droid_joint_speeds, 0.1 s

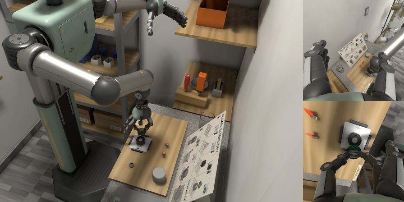R joints 83 7 -113 94 -71 -10 -28, 445 -20 100, 2 -9 -100, -91 -42 2, 17, tips 0 -17 145, 23 83 143, 0 17 146, -23 83 143. L joints 69 56 -17 141 -81 -6 -154, 493 131 601, 69 -60 -41, -70 -69 -16, 126, tips 0 76 145, 23 -74 147, 0 -74 147, -23 -74 147. Torso joints 864. Camera 799 -782 1085, -27 68 -69, 92 39 2

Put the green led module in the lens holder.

[0.07, 0.01, -0.18, -0.04, 0.05, 0.13, 0.93, 0.99, 0.000, 0.000, 0.000, 0.000, 0.000, 0.000, 0.000, 0.000, 0.000, 0.000, 0.000, 0.000, 0.04, -0.01, -0.01, -0.02, -0.02, 0.02, 0.00, 0.00, 0.000, 0.000, 0.000, 0.000, 0.000, 0.000, 0.000, 0.000, 0.000, 0.000, 0.000, 0.000, -0.011]
